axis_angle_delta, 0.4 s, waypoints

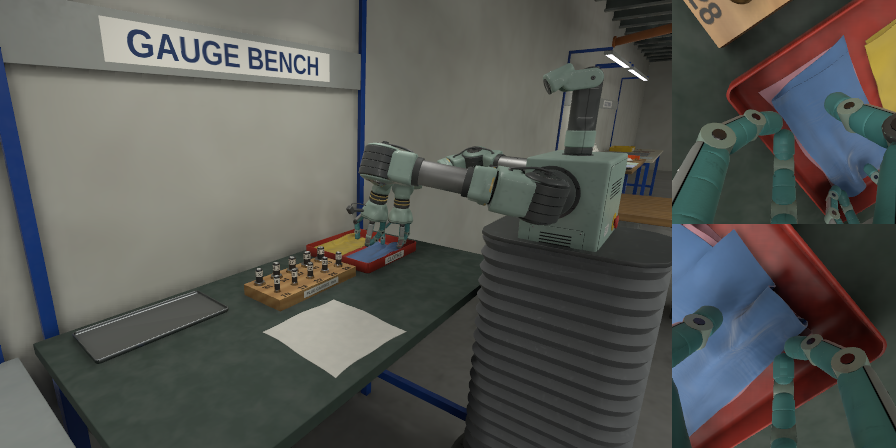R 603 -93 894, 5 1 -100, -96 -26 -5, 38, tips 0 -61 147, 8 5 146, -9 5 147. L 589 118 960, 24 0 -97, 97 0 24, 27, tips 0 45 147, 9 -5 147, -9 -5 146. Base. Camera -192 1156 1372, 64 -72 -26, -75 -67 0

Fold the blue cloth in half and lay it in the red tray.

right position: 0.0 0.0 -1.4; rotation: 0.11 -0.56 -0.82 0.1; gripper: 3.8; thumb: 0.0 0.0 0.0; index: 0.1 0.0 0.0; middle: 0.0 0.1 0.0
left position: 0.0 0.0 0.0; gripper: 2.7; thumb: 0.0 0.0 0.0; index: 0.0 0.0 0.0; middle: 0.1 0.0 0.0
